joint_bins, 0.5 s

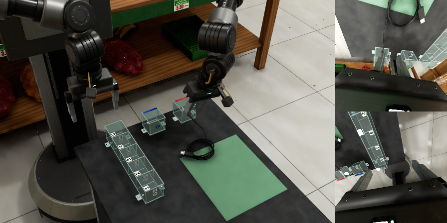R joints 120 -2 -113 102 -60 25 -165, 457 3 187, 0 0 -100, 0 -100 0, 110. L joints 106 41 -119 97 -70 28 147, 485 305 102, -26 -19 -95, 7 -98 17, 31. Torso joints 693. Camera 1244 -158 909, -66 32 -68, 43 90 1

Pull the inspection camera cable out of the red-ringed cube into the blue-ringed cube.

128 128 128 128 128 128 128 255 110 135 125 129 138 112 119 71 128
